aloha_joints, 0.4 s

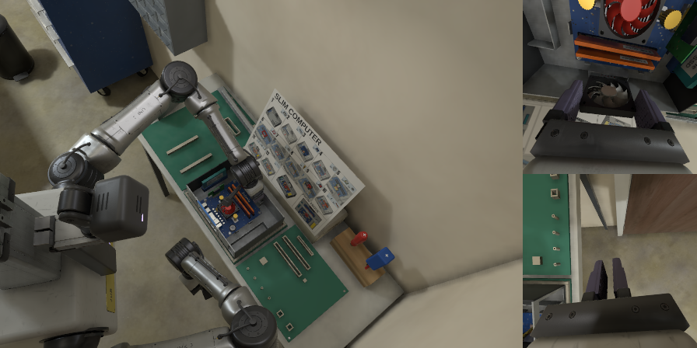R joints 94 4 -121 127 75 -98 3, 323 -67 99, 31 -48 -82, -84 -54 0, 13. L joints 100 44 -122 109 78 -64 93, 514 240 106, 15 7 -99, -43 90 0, 79. Torso joints 355. Base. Camera 359 -243 1254, 16 42 -90, 98 -20 8
[1.746, 0.763, -2.133, 1.897, 1.362, -1.118, 1.630, 0.84, 1.635, 0.063, -2.116, 2.219, 1.314, -1.717, 0.056, 0.13, 0.355, 0.000, 0.000, 0.000]

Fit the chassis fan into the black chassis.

[1.729, 0.756, -2.155, 1.944, 1.212, -1.117, 1.745, 0.76, 1.635, 0.062, -2.116, 2.218, 1.314, -1.717, 0.056, 0.13, 0.355, 0.000, 0.000, 0.000]
